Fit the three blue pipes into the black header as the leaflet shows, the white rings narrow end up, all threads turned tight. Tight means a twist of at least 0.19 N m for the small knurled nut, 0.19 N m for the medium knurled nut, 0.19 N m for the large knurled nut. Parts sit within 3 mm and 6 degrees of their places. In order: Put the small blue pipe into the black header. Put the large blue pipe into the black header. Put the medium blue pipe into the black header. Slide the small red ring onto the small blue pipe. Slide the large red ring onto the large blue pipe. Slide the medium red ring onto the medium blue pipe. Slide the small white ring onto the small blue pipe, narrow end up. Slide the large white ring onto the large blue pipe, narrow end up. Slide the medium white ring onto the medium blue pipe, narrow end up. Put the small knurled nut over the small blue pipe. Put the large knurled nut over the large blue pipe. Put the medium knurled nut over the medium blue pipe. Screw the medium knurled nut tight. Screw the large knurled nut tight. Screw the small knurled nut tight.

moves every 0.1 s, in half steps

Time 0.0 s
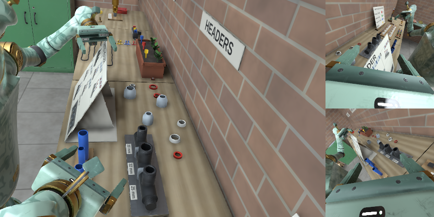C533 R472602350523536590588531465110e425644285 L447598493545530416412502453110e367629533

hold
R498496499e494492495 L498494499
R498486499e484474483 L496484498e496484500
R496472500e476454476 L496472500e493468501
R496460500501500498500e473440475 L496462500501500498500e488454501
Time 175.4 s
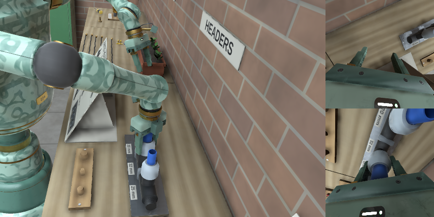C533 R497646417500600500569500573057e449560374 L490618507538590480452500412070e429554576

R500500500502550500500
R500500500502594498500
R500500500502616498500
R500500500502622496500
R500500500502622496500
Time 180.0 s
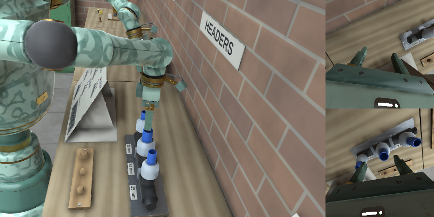C533 R497621422500600500507500400076e448548370 L490618507538590480452500412070e429554576

R493492543498384502500
R493498545498384502500
R493498545500384502500
R495498546500382502500
R495500544500382500500
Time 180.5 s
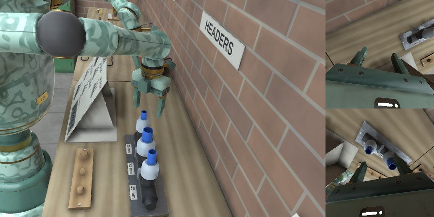C533 R495620434500600500591500458076e449547380 L490618507538590480452500412070e429554576

R493506543500384500500
R493512542500384502500
R494524532498382502500
R496534522498382502493
R497540510500384502500
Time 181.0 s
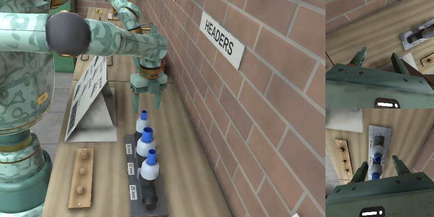C533 R494626442500600500581500558069e450549389 L490618507538590480452500412070e429554576

R500540502500384502497
R500526498500384500500
R500510500498382500500
R498500500498382502500
R498498500498390502500
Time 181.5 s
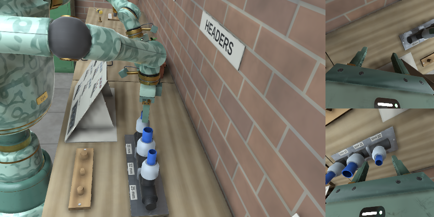C533 R494631442500600500490500599067e450552390 L490618507538590480452500412070e429554576

R500498500500430502500
R500498500500474500500
hold
hold
hold
hold
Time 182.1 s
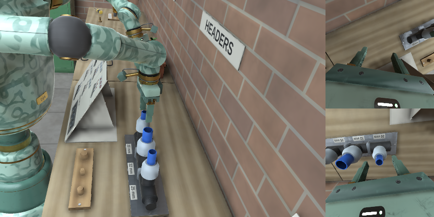C533 R494631442500600500469500595067e450551390 L490618507538590480452500412070e429554576

R494518497
R490538497
R490546499
R494540499
R496538500
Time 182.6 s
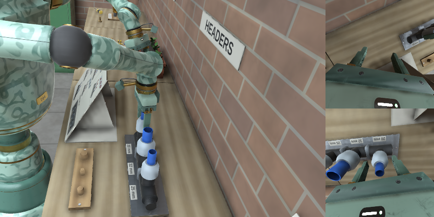C533 R492640442500600500470500595067e450556390 L490618507538590480452500412070e429554576

R498534500500498500493
R498522500
R500508500500500500493
R500500500
R500498500500500500493
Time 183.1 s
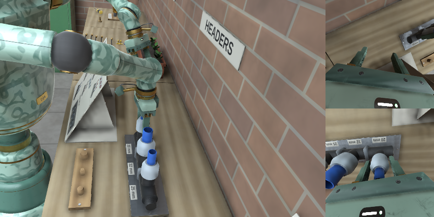C533 R492644442500600500469500595046e450560391 L490618507538590480452500412070e429554576

hold
R500498500500500500493
hold
R498498500500508498500
R498498500500550498500
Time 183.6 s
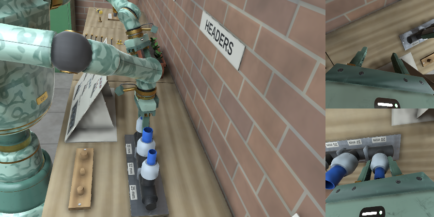C533 R492644442500600500475500597045e450560391 L490618507538590480452500412070e429554576

R498500500500596498493
R498500500500618498504
R498500500502622498500
R498500500502624496500
R498500500500624496500
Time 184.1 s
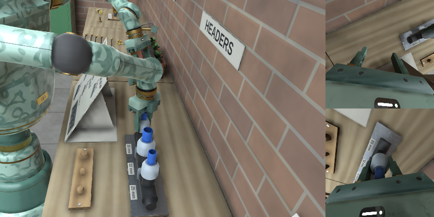C533 R492644442499600500572501569045e450561391 L490618507538590480452500412070e429554576

R498500500502624496500e499512490
R498500500502624496500
R498500498502624496500
R498500498503624494500
R496500498501624494500
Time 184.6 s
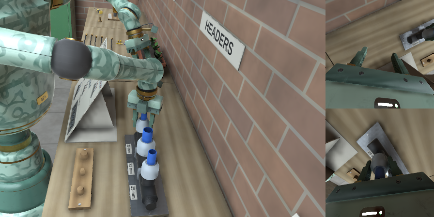C533 R493644442499600500594501465045e449563390 L490618508537590480452500412070e429554576

R496500498501624494500
R496500500501624494500
R496500500501624494500
R494500499498624496500
R494500499498624496500
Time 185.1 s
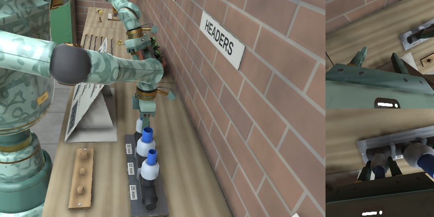C533 R493644442499600501510501400045e449566389 L490618507537590480452500412070e429554576

R494500499498624496500
R494500499498624498500
R494500499500624498500
R494500501500624498500
R494500501500624498500
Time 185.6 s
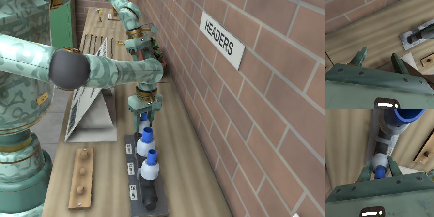C533 R493644442499600500415500448045e449568388 L490618507537590480452500412070e429554576

R494500501500624496500
R494500501500624496500
R494500501500624496500e495524493
R496500504500624496500
R496500504500616496500
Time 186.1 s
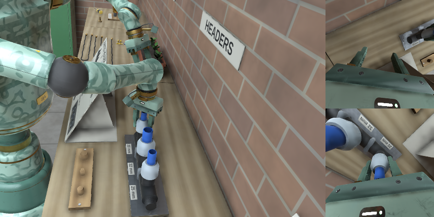C533 R493645441498600500416499554045e448573388 L490618507538590480452500412070e429554576

R496500502501574494500
R496500502500528496500
hold
hold
R496500502498500496513
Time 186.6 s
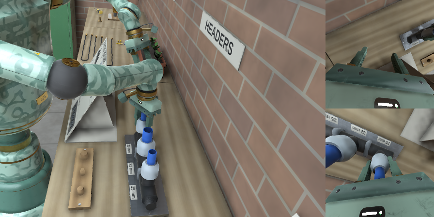C533 R493645442499600500430499571045e447574387 L490618507538590480452500412070e429554576

hold
hold
R500498500500498498500
R502498500500490500500
R502498498500450500500
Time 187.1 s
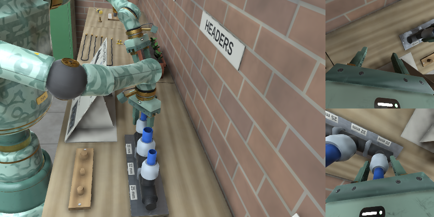C533 R492645442500600500426500567058e447575387 L490618507538590480452500412070e429554576

R500498498498406500500
R500498498498384502500
R500500500498378502500
R500500500500378502500
R500500500500378502500
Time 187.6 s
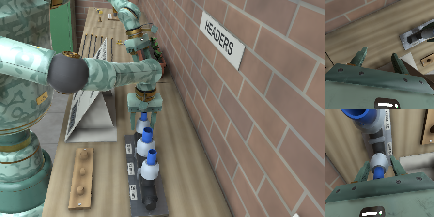C533 R492645442500600500405500469058e448571387 L490618507538590480452500412070e429554576

R500498500498378502500
R500498500498378502500
R500498500498378502500
R500498500500378502500
R498498500500378502500
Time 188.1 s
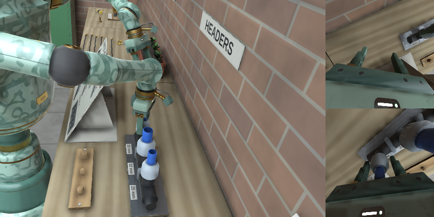C533 R493645442500600500485500401058e449567389 L490618507538590480452500412070e429554576

R498500500500378502500
R500498500498378502500
R500498498498378502500
R500498500500378502500
R500500500500378502500
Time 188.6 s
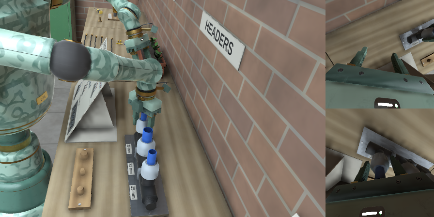C533 R493645442500600500581500442058e449564390 L490618507538590480452500412070e429554576

R500498500500378502500
R498498500498378502500
R498500500498378502500
R500500500500378502500
R500498498500378502500
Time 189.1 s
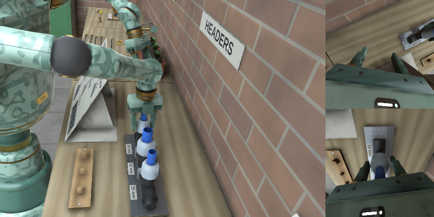C533 R493645442500600500589500546058e450562391 L490618507538590480452500412070e429554576

R500498500498386502493
R500500500498426500500
R498500500500472500493
hold
R498498500500500500493
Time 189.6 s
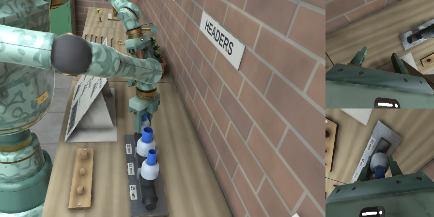C533 R493645442500600500560500580046e450561391 L490618507538590480452500412070e429554576

hold
R498498500500510500500
R498498500502550500500
R498498500502594498500
R498500500502618498500
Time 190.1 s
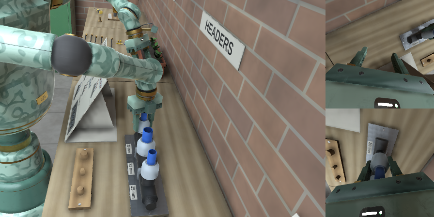C533 R493645442500600499583500555046e450562391 L490618507538590480452500412070e429554576

R498500500502622496500
R498500500502622496500e499514490
R498500500502622496500
R500500500503622494500
R500500500501622494500
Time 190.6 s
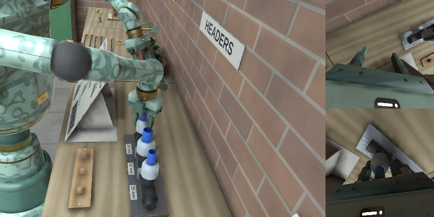C533 R492645442498600500581502441046e449564390 L490618507538590480452500412070e429554576

R500500500501622494500
R500500498501622494500
R500500498499622494500
R498500498498622496500
R498500498498622496500
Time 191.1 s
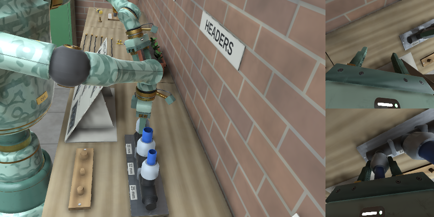C533 R493645442499600501484501401046e449567388 L490618507538590480452500412070e429554576

R498500498498622496500
R498500498498622498500
R498500498498624498500
R498500498500624498500
R498500498500622498500
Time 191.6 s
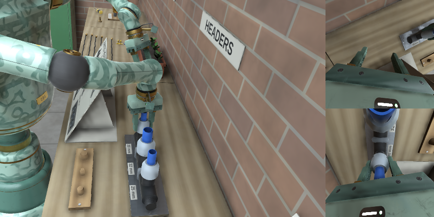C533 R493645442500600500405500470046e449570388 L490618507538590480452500412070e429554576

R498500500500622498500
R498500500500622496500
R496500500500622496500
R496500500500614496500
R496500500500574496500
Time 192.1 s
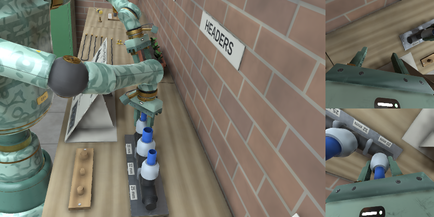C533 R493645442498600500426499567046e448573388 L491618507537591480452500412070e429554576

R496500500498530496500
hold
hold
R496500498498498496512
hold
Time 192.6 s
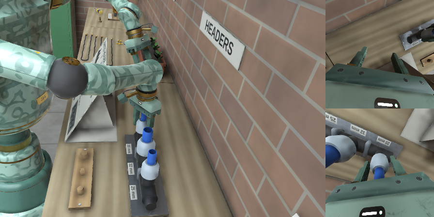C533 R492645442499600501430499571058e448574387 L490618507538590480452500412070e429554576

hold
hold
R502500500500492500500
R502498500500452500500
R502498500498406502500
